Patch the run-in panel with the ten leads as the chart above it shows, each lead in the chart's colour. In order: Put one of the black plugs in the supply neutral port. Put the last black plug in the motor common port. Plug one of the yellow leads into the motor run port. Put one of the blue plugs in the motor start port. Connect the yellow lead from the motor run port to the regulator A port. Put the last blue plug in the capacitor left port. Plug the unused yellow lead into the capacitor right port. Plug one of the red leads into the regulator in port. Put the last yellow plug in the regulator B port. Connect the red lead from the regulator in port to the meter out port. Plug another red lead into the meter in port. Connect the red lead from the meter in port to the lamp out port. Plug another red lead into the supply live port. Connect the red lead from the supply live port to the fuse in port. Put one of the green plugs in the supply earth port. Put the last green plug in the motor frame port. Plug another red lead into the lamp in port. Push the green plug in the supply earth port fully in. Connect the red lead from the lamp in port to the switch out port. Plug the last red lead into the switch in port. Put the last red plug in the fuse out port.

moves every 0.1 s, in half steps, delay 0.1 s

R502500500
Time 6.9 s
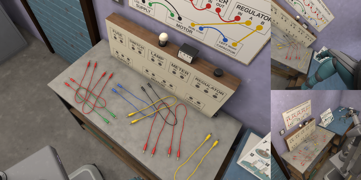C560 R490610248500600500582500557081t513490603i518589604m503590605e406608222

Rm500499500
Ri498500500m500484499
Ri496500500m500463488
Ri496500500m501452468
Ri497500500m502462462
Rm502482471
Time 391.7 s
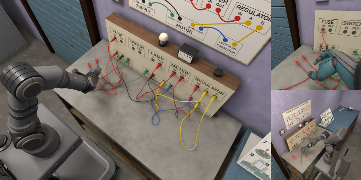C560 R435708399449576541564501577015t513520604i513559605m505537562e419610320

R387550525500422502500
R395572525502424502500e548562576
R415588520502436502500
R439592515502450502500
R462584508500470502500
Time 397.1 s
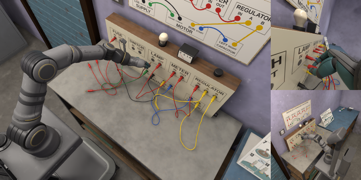C560 R512687393553578533575474439001t514530604i513549604m506538553e418621341

hold
hold
Rt501506498i501493498m500500501
hold
hold
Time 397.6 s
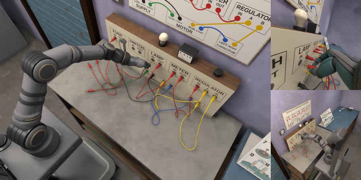C560 R512687393554578533575474440002t514529604i514549605m506538553e419622342

R504496506502504500500t500507498i501492497
R507494512502506500500t500508498
R507494514502506500500m500500499
R507496512
R506498508
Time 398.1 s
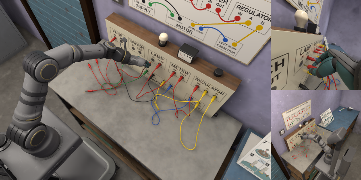C560 R512686395554577533574474438002t514529604i513549605m506538553e419623343

R508500508
R508502506
R506502506
R506502504
R504502504
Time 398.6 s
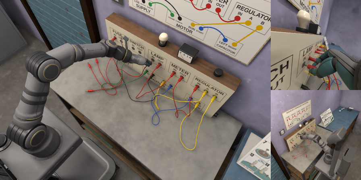C560 R514686396555577532573474437002t514529604i513549605m506538553e420624344

R504502504
hold
hold
R502500502
Rt501510497i502490497
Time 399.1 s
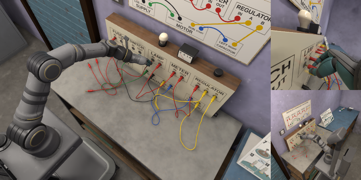C560 R514687397555577532573474437002t514529604i513549605m506538553e421625344

Rt501512496i502488496
Rt501514495i502486495
Rt502516494i503484493
Rt502518493i503483492
R504500502t502519492i503481491
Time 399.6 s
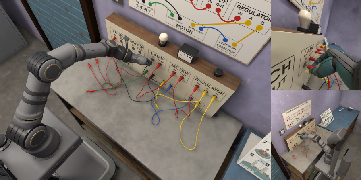C560 R514687397555577532573474437001t514530604i513549605m506538552e421625344

Rt502520492i502481491
R506502504
R508502506i501480491
R508504508500500500500
R506504508
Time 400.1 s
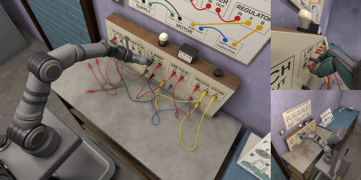C560 R515687397555577532573474437000t513530604i515548605m506538552e421625344

R504504510
R502502510t505519492i503480491
R504500510
R506500508
R506500504
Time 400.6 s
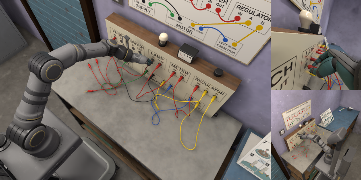C560 R515686398555577532573474437000t514530604i515548605m506538552e422626345

hold
R504502504
hold
hold
Rt503515494i501485493
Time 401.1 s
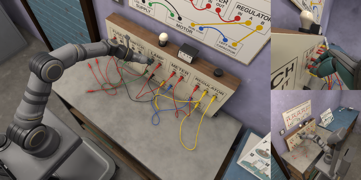C560 R515686398555577532573474437000t513530604i515548605m506538552e422626345

R502504502t501505498i500495498
R498504496502500500500t500499500i501500500
R493504488502500498500t500499500i501501500
R487504481504498498500t500498500i501502500
R485504477t500498500i500502500
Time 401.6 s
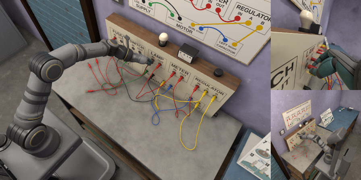C560 R515687398555577533573475437003t514528604i514550605m506538552e421626345

R487502481502498498500t500497500i500503500
R493502488i500503500
Rt500498500i500502500m500499502
Ri499501500m500500505
Rt500499500i499501500m500500505
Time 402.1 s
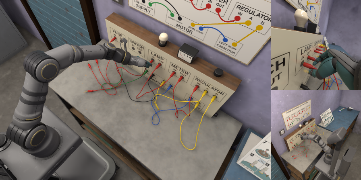C560 R513687395556575534573474437008t513525604i515554605m506538553e419623343

Rm500500505
Rt499504500i499496500m500499506
R500498498
hold
Rt500503500i500495500
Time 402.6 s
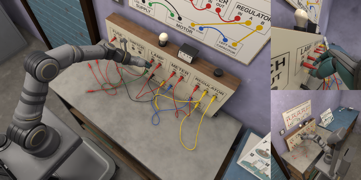C560 R513687395556576534573474437005t513527604i513552605m506536561e419623343

Rt500503500i500495500
Rt500503500i500495500
Rt500503501i501494500
Rt501503499i501495498
R502500504t501510496i502488495m500500498
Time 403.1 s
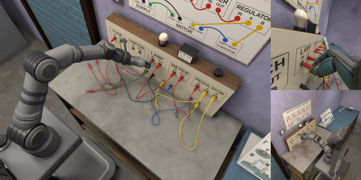C560 R513687395556575534573474437000t513530605i513547606m506536562e419623343

R506500510t502518492i503482491m500500497
R509498518t502520491i504481490
R511498522t503522490i504477488m500500497
R509498528t503524489i504475486m500500497
R507500528t505525488i506474485
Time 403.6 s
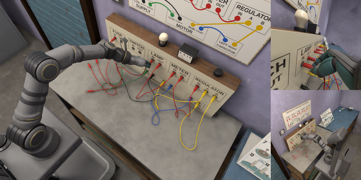C560 R513687396556576534573474437000t511532603i514546605m506536559e420624344

R507502528m500500497
R507502520t505524488i506473485
hold
Rt505524488m500500498
hold
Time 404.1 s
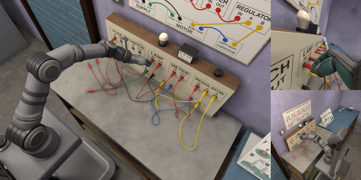C560 R514687397556576533572474436000t511533603i514546605m506536555e421625345

hold
R504502508t505521490i505475487
R502504496t503510496i502488494m500500502
R500504494t502496500i500503499m499500506
R498500496t501491501i499509500
R490484494t501490501i499510500m500500503
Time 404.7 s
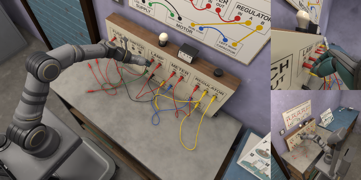C560 R514687396556575534573474437000t512532603i514547605m506536556e420624344

R478466493502500502500i499509501m500500502
R450450494506500506500t501497500i500503500m500500502
R422448500511498514500
R400462513515498519500t500501500m500500502
R389482525517496523500i500499500
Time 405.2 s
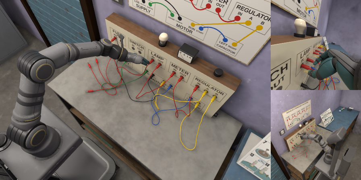C560 R507681396554576536574478437010t513523604i513556605m505536561e416619339

R388508535517496525500
R390524541517496525500
R408534538513496519500
R431534533509498514500
R461526520
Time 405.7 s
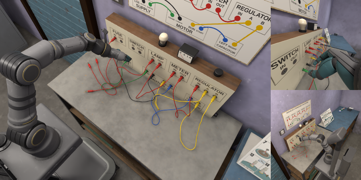C560 R485681402541578547578497437010t513524604i513556605m505536562e410613333

hold
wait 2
R502500500
hold
R506506508502500502500
R513518519504500508500
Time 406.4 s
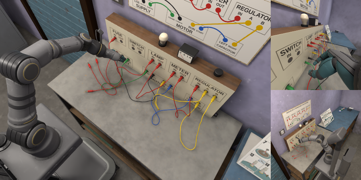C560 R480685405538579548578500438010t513524604i513556605m505536562e409613335

R522536535507500516500
R526554549509502526500
R527568555511502531500
R523580555514502535500
R514586547516500535500
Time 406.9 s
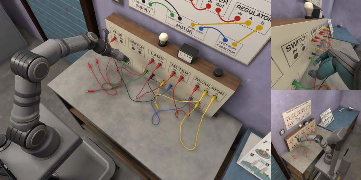C560 R483692412529581551577512437010t513524604i513556605m505536562e415619340

R506588540516500535500
R498582532511500527500
R493574522
R489562517e503532524
R488548511502500502500
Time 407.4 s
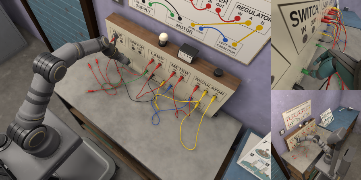C560 R483709421512581558572533439010t513524604i513556605m505536562e424629346

R488536507
R492524502
R496516500
hold
hold
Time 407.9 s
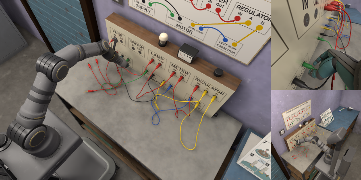C560 R481717422512580558571534439010t513524604i513556605m505536562e423632349

hold
Rt500502500i500498500
R500498498t500504500i500496500
Rt500504500
Rt500504500i500496500
Rt500504500i500496500
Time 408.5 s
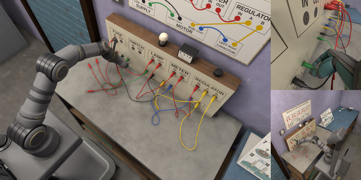C560 R481717422512580558571534439005t513527604i513552605m505536562e423633349

Rt499504500i500496500
Rt500504500i501495500
Rt500499500i501495500
R502500502i500495500
R504498504t501509497i501492497m500500499
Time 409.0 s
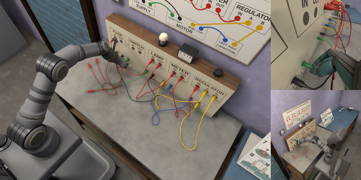C560 R481717422512580558571534439000t513529605i514547606m505536562e423632349

R506498510t502519493i503485493m500500498
R507496514t504527488i505478487m500500497
R509494518t504527487i505475486
R509494520i504474485m500500497
hold
